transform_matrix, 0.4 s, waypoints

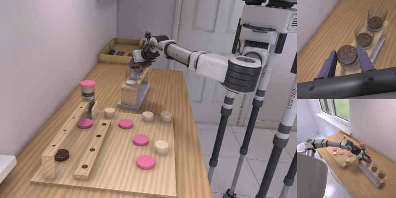R 584 -354 181, -2 -81 -59, -100 2 0, 42. Base. Camera 1143 601 515, -51 -75 -42, -84 53 7
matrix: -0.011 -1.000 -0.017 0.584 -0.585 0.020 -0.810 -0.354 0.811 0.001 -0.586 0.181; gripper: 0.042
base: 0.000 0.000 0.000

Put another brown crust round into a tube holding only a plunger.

matrix: -0.017 -1.000 -0.012 0.584 -0.589 0.020 -0.808 -0.354 0.808 -0.006 -0.589 0.182; gripper: 0.057
